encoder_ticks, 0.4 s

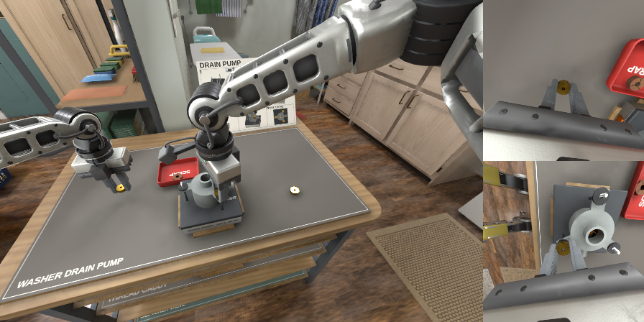R joints 115 11 -120 100 -67 63 145, 400 -15 125, 0 0 -100, 93 36 0, 23. L joints 84 43 -95 77 -93 80 -141, 525 265 52, 0 0 -100, 8 -100 0, 23. Torso joints 366. Base. Camera 122 -15 466, 73 -13 -67, -18 -98 0
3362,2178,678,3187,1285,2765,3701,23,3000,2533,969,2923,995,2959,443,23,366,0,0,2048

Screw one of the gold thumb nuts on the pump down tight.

3345,2187,697,3187,1267,2783,3553,38,3000,2533,969,2922,995,2960,444,0,366,0,0,2048
